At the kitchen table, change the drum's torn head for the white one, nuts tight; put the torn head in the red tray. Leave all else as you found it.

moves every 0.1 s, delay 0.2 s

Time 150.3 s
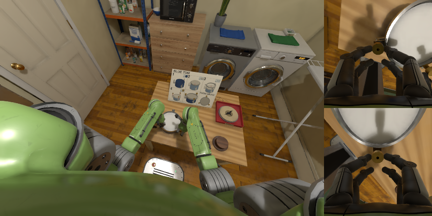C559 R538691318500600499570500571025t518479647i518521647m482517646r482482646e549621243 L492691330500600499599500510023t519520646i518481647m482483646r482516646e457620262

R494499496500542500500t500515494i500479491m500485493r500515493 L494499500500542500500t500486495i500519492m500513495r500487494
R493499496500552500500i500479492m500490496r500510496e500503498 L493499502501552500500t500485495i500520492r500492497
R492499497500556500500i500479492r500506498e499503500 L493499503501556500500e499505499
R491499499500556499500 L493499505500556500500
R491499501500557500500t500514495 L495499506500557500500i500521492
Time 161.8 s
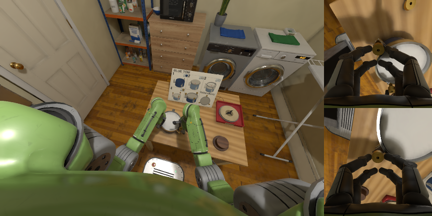C559 R539690323500600500469500595029t518478647i518523647m482511643r482490643e549634247 L496690332500600499545500589029t519523647i518478647m482490643r482510643e458632265

R494499505500443499500t500499499i500499500m500509502 L500500507501444500500m500491503r500510503
R492499504500443500500i500498500r500495501 L498500507500444500500m500494502
R492499502501443500500t500501500m500503501r500497501 L496499507500444500500r500503501
R492499501501443500500 L495499506500444500500m500498500r500502500
R491500499500443500500 L494499504500444500500
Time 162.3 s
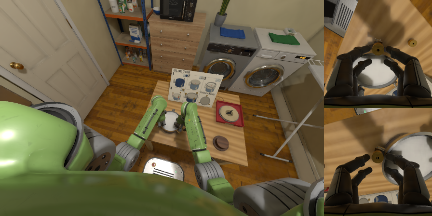C559 R536689325500600500403500523034t518475646i518525646m482523646r482476646e548632249 L495690336500600500448500586034t519525647i518475647m482476647r482523647e460629268

R491500497500442500500m500501500 L493499503500443500500
R492500495501442500500 L492499502500443500500e499497500
R493499493501442500500 L492500501500444500500e498499498
R495499492500443500500 L492500499501444500500
R496500492500443500500 L492499497501443500500
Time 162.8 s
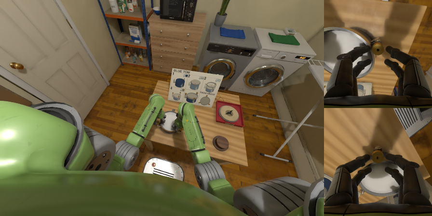C559 R532690324500600501432500426033t518475646i518525646m482525647r482475647e548629248 L492691338500600500400500499034t519525647i518475647m482475646r482525647e459628268

R498500490500443500500 L492500495500443500500
R499499490501442500500 L493499494500444500500
R502500490501442500500 L495499492500444500500
R503500491500442500500 L496499491500444500500
R505499492500442500500 L498500491500443500500
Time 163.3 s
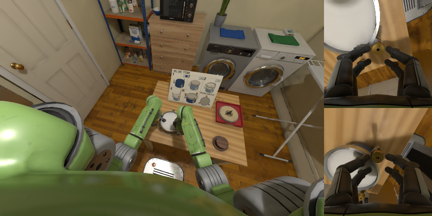C559 R531691320500600500531501405033t518475646i518525646m482525647r482475647e548627244 L488691336500600500450500414034t519525647i518475647m482475646r482525647e458624265

R506499494501443500500 L499500491500443500500
R508500495501443500500 L501500491500443499500
R508500496500443500500 L503499491500444499500
R508499497500442500500 L505499492500444500500
R508499499501443500500 L506499493500445500500
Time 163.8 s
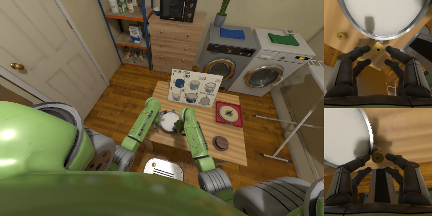C559 R534691317499600500598501480033t518475646i518525646m482525647r482475647e549624241 L488691332500600500549500413034t519525647i518475647m482475646r482525647e456620262

R507499501501452500500 L506500494500453500500
R505500501500463499500 L505499496500463500500e500499499
R503500501500479499500e500493502 L503499498500479500500e500503500
hold
R500499499
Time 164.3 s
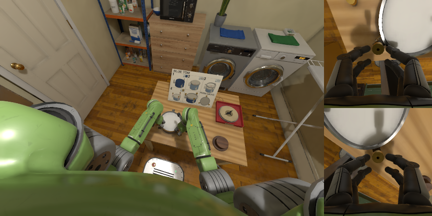C559 R537691318500600500584500554033t518475646i518525646m482525647r482475647e549621242 L491691330500600500595500470034t519525647i518475647m482475646r482525647e456619261

hold
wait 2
Rt500504500i500496500m500495500r500505500 Lt500494500i500505500m500505500r500495500
R500500499500501500500 L499499499
Rt500504500i500496500m500495500r500506500 L499499499500501500500t500494500i500505500r500495500
R500499499500501500500t500504500i500496500m500495500r500505500 Lt500499499i500505500m500505500r500495500
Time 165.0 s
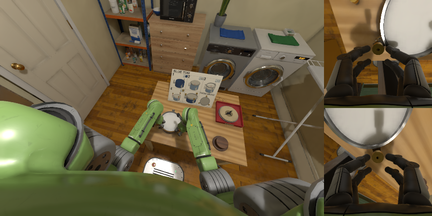C559 R537691318500600500584500554030t518477646i518523646m482523647r482477647e549621242 L491691330500600500596500470029t519522647i518477647m482477646r482523647e456619261

Rt500504500i500496500m500495500r500504500 L499500499501501500500t500496498i500504499m500503499r500497499
R499499499500504500500t500499500i500496500 L499500499501504500500t500490497i500511496m500509497r500491497
R498500498500515500500t500504499i500494498m500494498r500507498 L498499500500515500500t500485495i500517493m500515494r500485494
R496500497500528500500t500510496i500487495m500488495r500513494 L496499501500528500500t500483494i500520492m500516493r500484493
R493499497500541500500t500515494i500481492m500483492r500518491 L494499503500543500500i500521492m500512495r500488495
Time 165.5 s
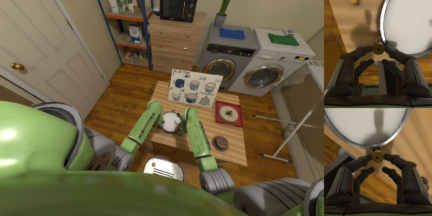C559 R537691317500600500587500549024t518479647i518520647m482516647r482484647e549621242 L490691330500600500594500465023t519520647i518480647m482486645r482514645e456619261

R492499498500551500500m500487494r500514494 L494499505500554501500t500484494m500506498r500494498
R491499500500555500500t500514495i500480492m500491496 L495499507500558501500
R492499501500556500500 L496499508500559500500
R492499503500556500500 L498499508500559500500
R493499505500556500500 L500499508501560500500
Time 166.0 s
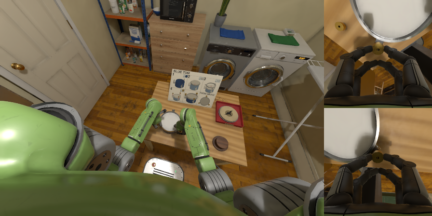C559 R533691317500600500595500468021t518481646i518518646m482507642r482495642e549625242 L488691332500600500533500406021t519519647i518481646m482494642r482506642e457622263

R495499506500556500500 L502499508500560500500
R496499506500556500500 L504499507500560500500
R498499507500556500500 L506499506500560500500
R499499508500556500500 L507499504500559500500
R501499507500556500500 L508499502500559500500
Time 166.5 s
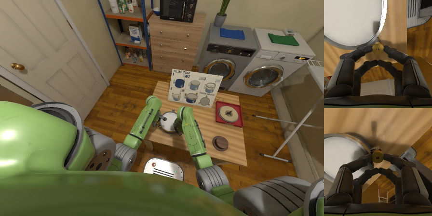C559 R531691320500600500521500402020t518481646i518518646m482507642r482495642e548628245 L489691337500600500431500428021t519518647i518481646m482494642r482506642e458626266

R503499507500555500500 L509499501501560500500
R505499506500555500500e500503505 L509499499501560500500t499486495i501519492m500505498r500495498e502510502
R506499505500556500500e500501506 L509499496500560500500
R507499504500556500500 L508499494500559501500i501519493m500504498r500496498
R508499502500556500500 L507499493500559501500t500487495i501518493
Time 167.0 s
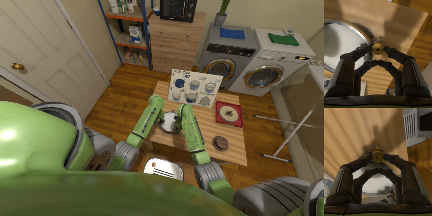C559 R532691324500600500428500431020t518482646i518518646m482507642r482495642e548630248 L493691338500600501404500528021t519518647i518481647m482494642r482506642e460629268

R508499500500556500500 L506499492500559500500i501518493
R509500499499556500500 L504499491500560500500i501517494m500503499r500497499
R508500497499555500500 L502499490500560500500
R508499495500555500500 L500499490500559501500
R507499494500556500500 L498499490500559501500
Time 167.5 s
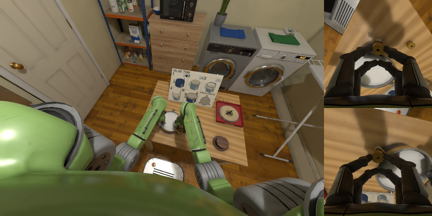C559 R536690325500600500404500526020t518482646i518518646m482507642r482495642e548632249 L496690335500600501481499598021t519518647i518481646m482494642r482506642e459631266

R506500492500556500500 L497499490500558500500i501517494
R504499491500556500500 L496499492500549500500i501516494m500503499
R503499491500554500500 L496499494500537500500t500488496i501516494m500502499r500497499
R501500492500547500500 L497499496500521501500i501516494r500498499
R500499493500536500500
